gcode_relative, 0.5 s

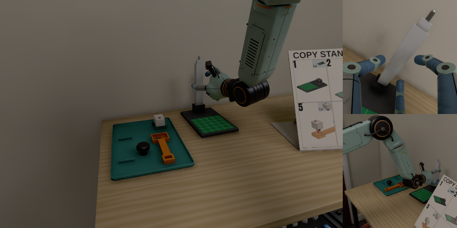R 733 -99 136, 98 13 -16, 13 -99 1, 64, tips 0 -40 146, 34 20 147, -34 20 147. Base. Camera -3 222 355, 89 -23 -39, -26 -96 -4

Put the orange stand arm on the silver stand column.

G91 G1 X-22.3 Y25.5 Z-5.4 A-32.6 B12.6 C3.8 S61.3
M100 (thumb) 0.0 1.6 0.6
M100 (index) -1.9 -0.8 0.0
M100 (middle) 2.3 -1.6 -0.3
